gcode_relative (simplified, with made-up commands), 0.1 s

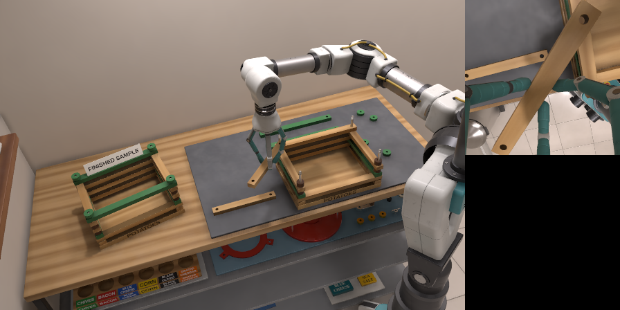R 523 38 191, 0 1 -100, -97 -22 0, 28, tips 0 -23 200, 16 11 199, -15 10 199. Base. Camera -151 800 1144, 55 -50 -66, -74 -67 -11

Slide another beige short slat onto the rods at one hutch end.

G91 G1 X-1.9 Y-12.9 Z2.3 A-0.1 B0.1 C5.7 S12.7
